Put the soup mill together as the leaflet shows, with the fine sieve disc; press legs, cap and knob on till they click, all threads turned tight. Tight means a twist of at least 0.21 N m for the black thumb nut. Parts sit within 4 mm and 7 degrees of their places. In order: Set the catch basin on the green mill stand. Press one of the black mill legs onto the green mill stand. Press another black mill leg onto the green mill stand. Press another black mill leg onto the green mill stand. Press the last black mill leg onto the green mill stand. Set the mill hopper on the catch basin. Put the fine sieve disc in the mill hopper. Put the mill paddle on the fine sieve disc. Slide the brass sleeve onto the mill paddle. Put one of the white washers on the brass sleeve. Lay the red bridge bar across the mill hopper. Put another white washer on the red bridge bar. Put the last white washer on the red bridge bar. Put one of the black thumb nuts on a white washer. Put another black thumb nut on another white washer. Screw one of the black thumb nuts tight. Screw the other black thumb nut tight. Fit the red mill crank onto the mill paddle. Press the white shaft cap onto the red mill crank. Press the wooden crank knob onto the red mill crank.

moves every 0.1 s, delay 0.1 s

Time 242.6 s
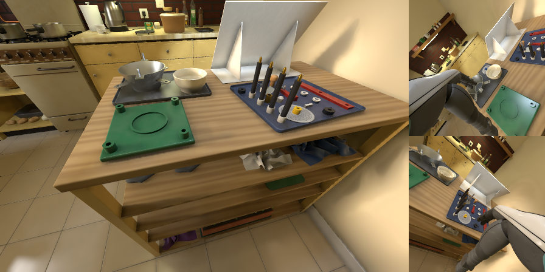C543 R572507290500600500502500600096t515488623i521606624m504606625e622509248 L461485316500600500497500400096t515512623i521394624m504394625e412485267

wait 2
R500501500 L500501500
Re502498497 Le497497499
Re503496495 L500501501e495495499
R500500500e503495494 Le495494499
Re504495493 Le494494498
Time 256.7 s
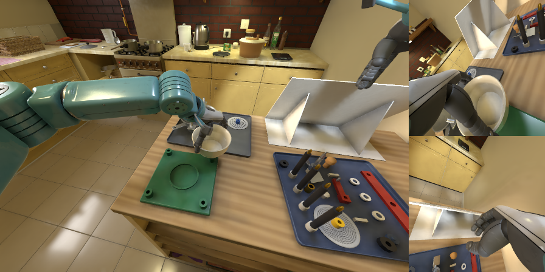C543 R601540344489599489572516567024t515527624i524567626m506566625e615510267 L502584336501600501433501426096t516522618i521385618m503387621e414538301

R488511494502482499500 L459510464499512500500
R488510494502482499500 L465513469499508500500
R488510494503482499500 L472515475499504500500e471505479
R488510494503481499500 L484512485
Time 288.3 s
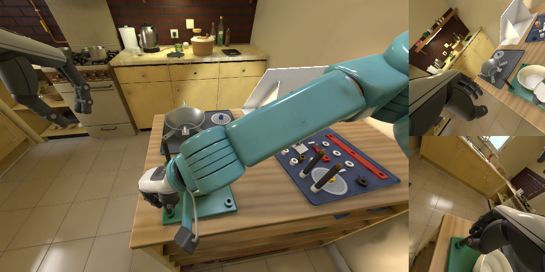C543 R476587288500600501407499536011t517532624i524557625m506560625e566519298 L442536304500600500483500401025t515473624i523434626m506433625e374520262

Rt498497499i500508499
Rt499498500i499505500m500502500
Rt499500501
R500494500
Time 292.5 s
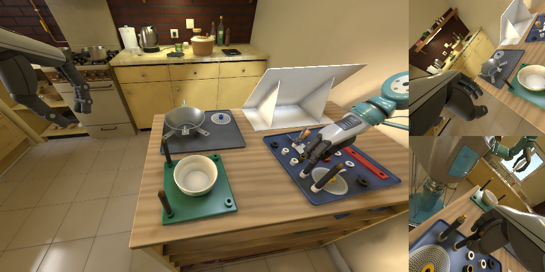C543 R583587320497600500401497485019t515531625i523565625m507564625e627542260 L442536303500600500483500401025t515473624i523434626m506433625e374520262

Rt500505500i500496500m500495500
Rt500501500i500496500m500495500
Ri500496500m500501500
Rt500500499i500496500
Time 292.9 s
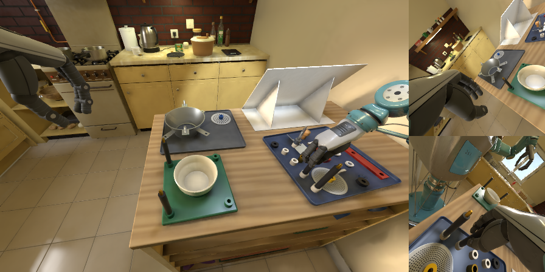C543 R583590320497600500401497485011t515534625i523560625m507560626e627543260 L442536303500600500483500401025t515473624i523434626m506433625e374520262

Ri500495500
R500498500t500506498i500499499m500497499
R500490500t501511497i499498498m500494498
R497482501
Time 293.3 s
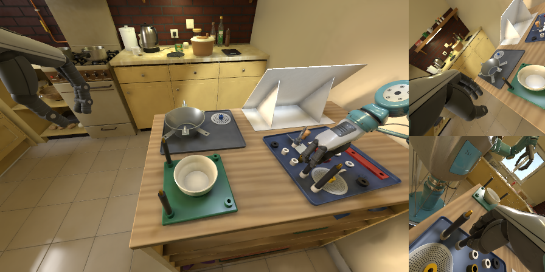C543 R583590320497600500401497485011t515533624i524556626m507561625e627543260 L442536303500600500483500401025t515473624i523434626m506433625e374520262

R484481504t501511497i499496499m499495498
R469484507t501512497i499495499m499494498
R457489509t501513496i499494498m499493497
R450492511e485494524
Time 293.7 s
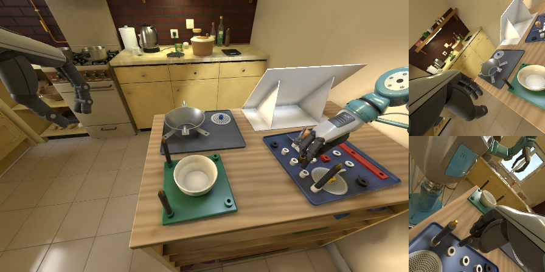C543 R576583322497600500401497485008t515536624i523558625m506560625e625541263 L442536303499600500483500401025t515473624i523434626m506433625e374520262

R446494512e482493526
R446495511t501513496e478495529
R446497511t501515495i499493498m500492497e476496528
R446498511t501513496i499494498e474496527
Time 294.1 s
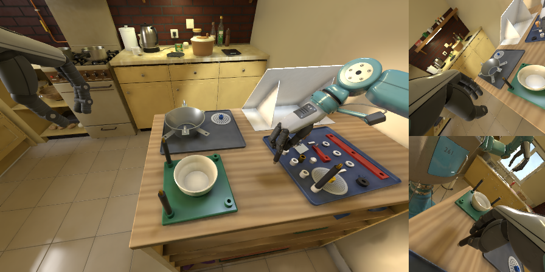C543 R554580326497600499401497485008t515536624i523557625m506560625e618539275 L442536303499600500483500401025t515473624i523434626m506433625e375520262

R446498511t501515495i499493498e471496527
R447499511t501516494i498492497m500491496e468497527
R447500512t501517494m499490496e465498526
R448501511e463498524
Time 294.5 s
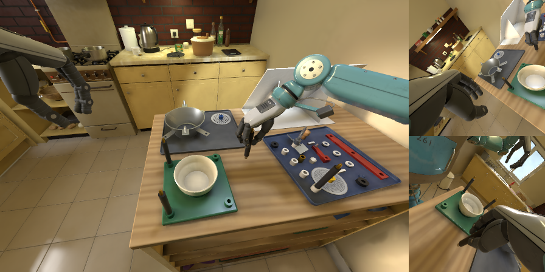C543 R531579331497600499401497485007t515536624i524557625m506560625e605537287 L442536303499600500483500401025t515473624i523434626m506433625e374520262

R453502509e466499519
R462503507e471500514
R477504505
R490502503t501512496i499495498m501493497
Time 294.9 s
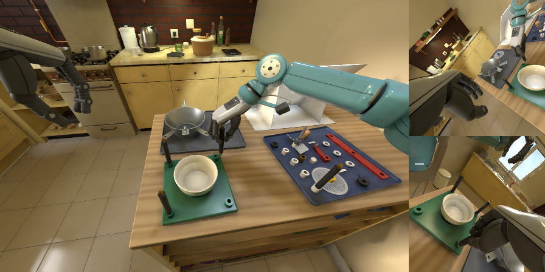C543 R511580334497600499401497485007t515536624i523557625m505559625e590537296 L442536303499600500483500401025t515473624i523434626m506433625e375520262

hold
R500500500
Rt500512496
hold
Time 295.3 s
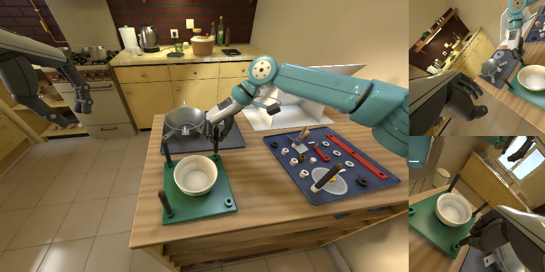C543 R509581335497600500401497485008t515536624i523557625m507559625e587537297 L442536303499600500483500401025t515473624i523434626m506433625e374520262

hold
R500503500
R500506500
R500508500
R500507500
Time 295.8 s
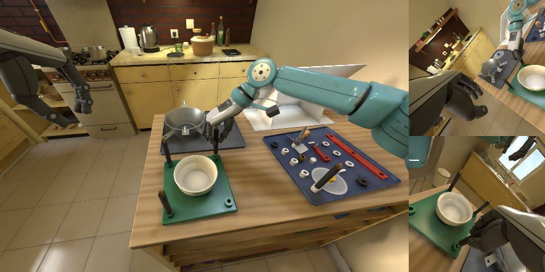C543 R509583335497600500401497485008t515536624i523557625m507559625e587538297 L442536303500600500483500401025t515473624i523434626m506433625e374520262

R500505500
R500504500
hold
hold
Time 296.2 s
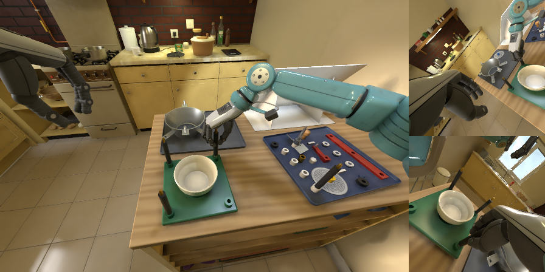C543 R509585335497600500401497485008t515536624i523557625m507559625e587539297 L442536303500600500483500401025t515473624i523434626m506433625e374520262

hold
R500502500t501516494i499493497m499491495
R500505500t501517494m499490495
R500507500
R500507500
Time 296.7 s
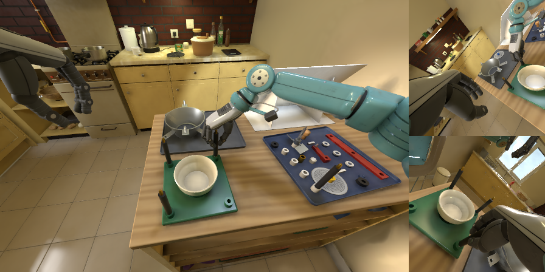C543 R509586335497600500401497485007t515536624i524556625m507559625e588540297 L442536303500600500483500401025t515473624i523434626m506433625e374520262

R500507500
R500508500t501518493i498493497
R500511500t501521492i498491497m499489495
R501513500t501523491i498490496m499488494
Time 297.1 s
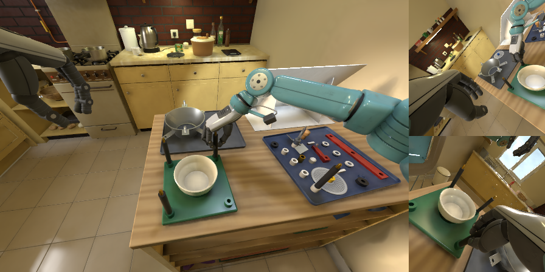C543 R508588336496600500401496485007t515536624i524556624m507559625e588541297 L442536304500600500483500401025t515473624i523434626m506433625e374520262

R500515500t503526489m499488495
R499516501
hold
R499516501
hold
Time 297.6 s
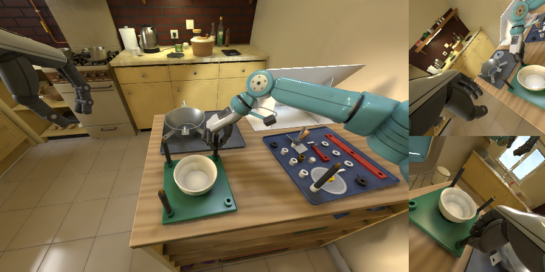C542 R509588336496600500401496485006t516536624i524555624m506558624e588542297 L442536304499600500483500401025t515473624i523434626m506433625e374521262

hold
R499511501
R499506500
R499503500
R499500501e498496501
R499499501
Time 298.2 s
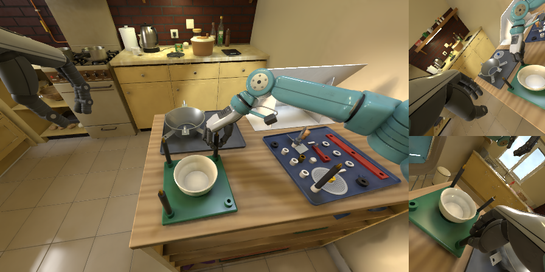C543 R509588335497600500401497485006t516536624i524556624m506558625e588541297 L442536303499600500483500401025t515473624i523434626m506433625e374520262

R498498500
hold
R499498500
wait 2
Rt501513495i499495498m500494497
Rt500499500i500499500m500499500
Ri500501500m500501500
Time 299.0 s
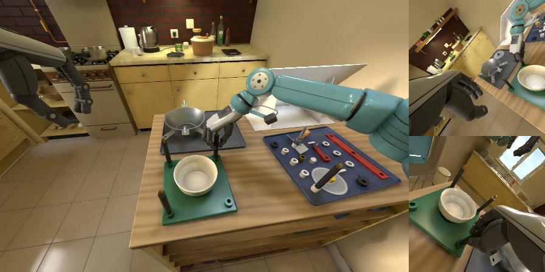C543 R509587335497600500401497485007t516535624i524556624m506559625e588540296 L442536303499600500483500401025t515473624i523434626m506433625e374520262

Rt500499500i500502500m500502500
Rt500500499i500503500m500503500
Rt500499500i500503500m500503500
Rt500496500i500505500m500504500
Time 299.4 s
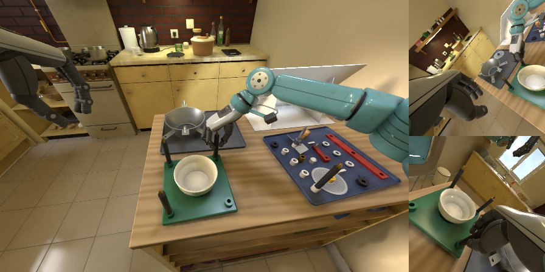C543 R509587335497600500401497485013t516532624i524559625m506561625e588540296 L442536303500600500483500401025t515473624i523434626m506433625e374520262

Rt500495500
Rt499496500i500504501
Rt500499500
R500494500
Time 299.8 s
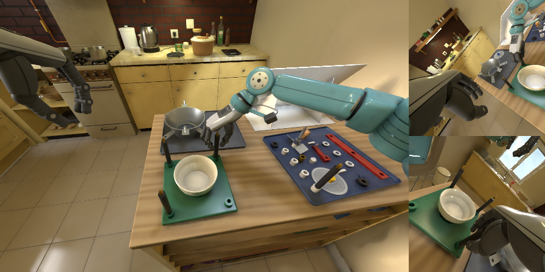C543 R509587335497600500401497485022t515528624i524564625m506565625e588540296 L442536303500600500483500401025t515473624i523434626m506433625e374520262

R500483500t500501500
R500471500
R500462500
R507461498t500499500i500501500m500502500e503478496
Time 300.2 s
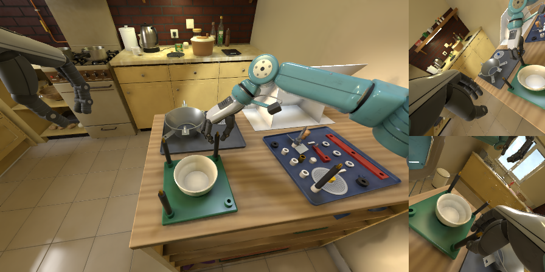C543 R509578335497600500401497485022t515528624i524565626m506565625e588537296 L442536303500600500483500401025t515473624i523434626m506433625e374520262

R520466494
R534473489m500501500
R543482486
R548489484
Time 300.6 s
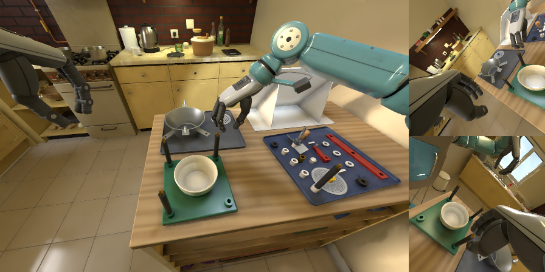C543 R519565332497600500401497485024t515528624i524566626m506566625e593530293 L442536304500600500483500401025t515473624i523434626m506433625e374520262

R550493483e537499474
R551496483
R551498483
R550502483
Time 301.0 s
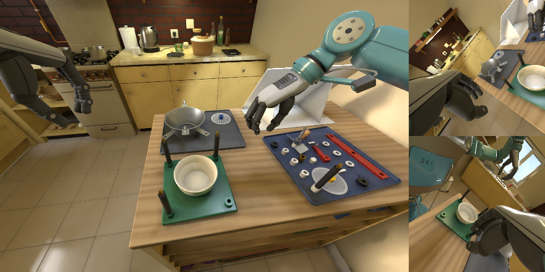C543 R540562325497600500401497485024t515527624i524566626m506566625e609530282 L442536303500600500483500401025t515473624i523434626m506433625e374520262

R550505483
R550507484e525507468
R550509484e522506468
R550511484e520508467
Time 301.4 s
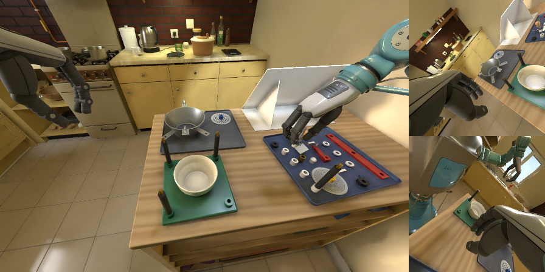C543 R562564318496600500401496485024t515527624i524566626m506566625e622534269 L442536303500600500483500401025t515473624i523434626m506433625e374520262

R549513484e517507468
R544515485
R537515487
R526512491
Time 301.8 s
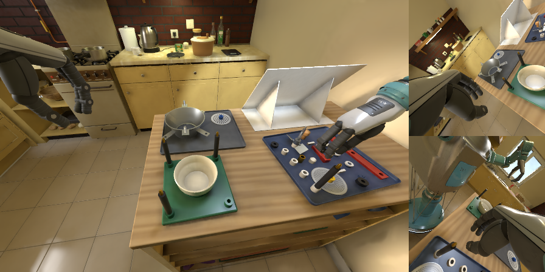C543 R582570311496600500401496485024t515527624i524566626m506566625e629537255 L442536304500600500483500401025t515473624i523434626m506433625e374520262

R515507496
R506503499
hold
R500500500
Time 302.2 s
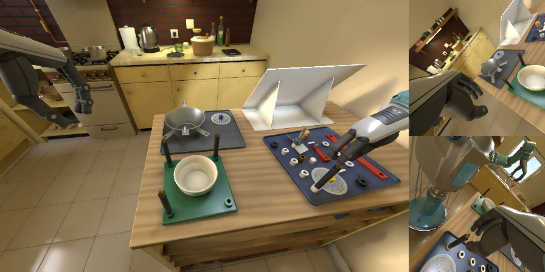C543 R588573310497600500401497485024t515527624i524566626m506566625e631539251 L442536304500600500483500401025t515473624i523434626m506433625e374520262

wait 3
R497508496
R494518493
R495529494
R498535498500501501500t500503500i500497500m500497500
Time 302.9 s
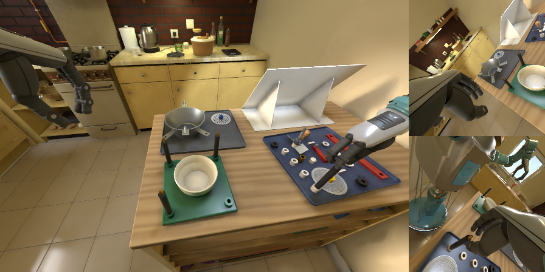C543 R587576308497600500401497485024t515527624i524566626m506566625e632540249 L442536304500600500483500401025t515473624i523434626m506433625e374520262

R500532499t500505500i500494500m500495500
R501524500500500500500t500505500m500495500
R500513500t500505500i500494500m500495500
Rt500504500i500494500m500495500
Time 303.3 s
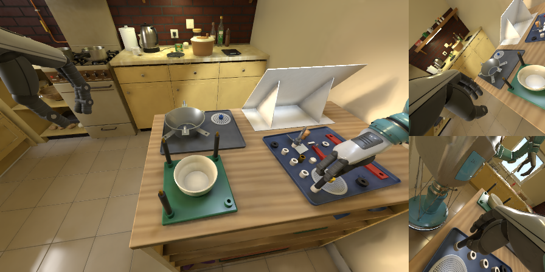C543 R586589307496600500401496486015t515531624i524561626m506562625e632543248 L442536304500600500483500401025t515473624i523434626m506433625e374520262

Rt500504500i500494500m500495500
R500500500t500499500i499493500m500500499
Rt500505499i499497499m500498499
Rt501512496i498496497m500495497
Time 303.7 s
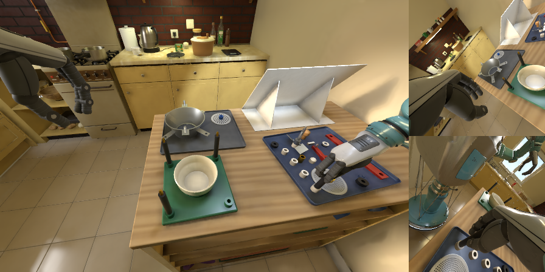C543 R586590308496600500401496485010t515533625i525555627m506559626e632543248 L442536304500600500483500401025t515473624i523434626m506433625e374520262

R500499500t502516495i498496497m500493497
R500491500
R498483500i499493498
R486481498t501513496
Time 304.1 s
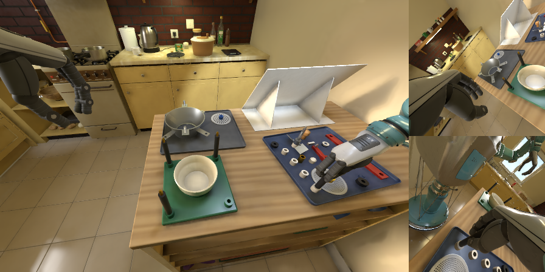C543 R586589308496600500401496485008t516535624i523555625m507559625e632543248 L442536304500600500483500401025t515473624i523434626m506433625e374520262

R472484495
R460488493
R453491492e496495512
R449494491500500501500e495494515
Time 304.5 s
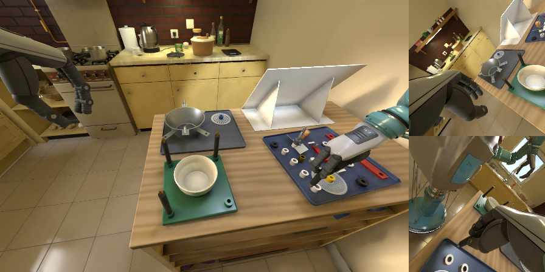C543 R576582306497600500401497485007t516535624i524555626m507559625e631542250 L442536304499600500483500401025t515473624i523434626m506433625e374520262

R449495491t501515495m499492497
R449496491t501517494i498492497m499491497
R448496491t501519493m499490496
R448498490
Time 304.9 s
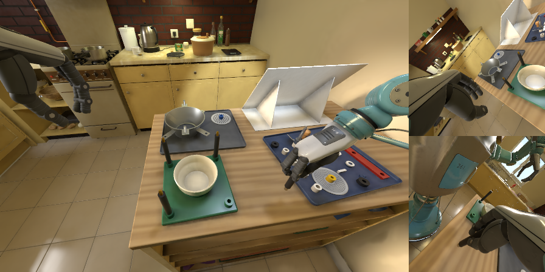C543 R554579301497600500401497485007t516535624i524555626m507558625e628539258 L442536303500600500483500401025t515473624i523434626m506433625e374520262

R448499491e481493531
R449500491e479491531
R450501491e475491532
R456503492
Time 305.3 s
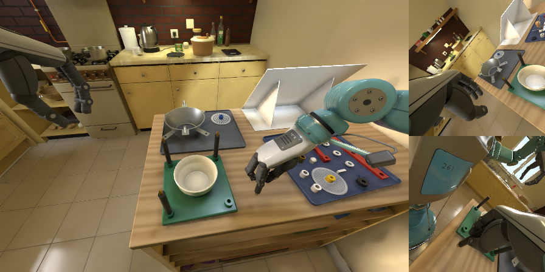C543 R532579297497600499401497485006t516535624i524554626m506558626e620537272 L442536303499600500483500401025t515473624i523434626m506433625e374520262

R464504494
R478504496
R490502498
hold
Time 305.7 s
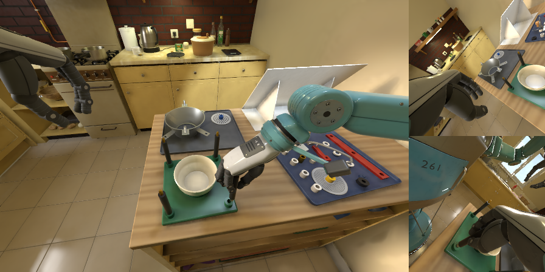C543 R516580294497600499401497485006t516535624i524554626m506558626e610535282 L442536303499600500483500401025t515473624i523434626m506433625e375520262

hold
hold
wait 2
R500504501
R501507502
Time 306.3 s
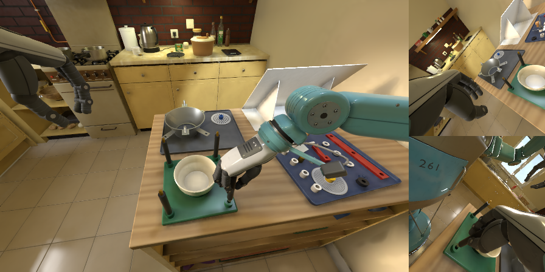C543 R516581294496600499401496485006t516535624i524554626m506558626e610535282 L442536303500600500483500401025t515473624i523434626m506433625e374520262

R501508502
R501507501
R500505500
R500504500
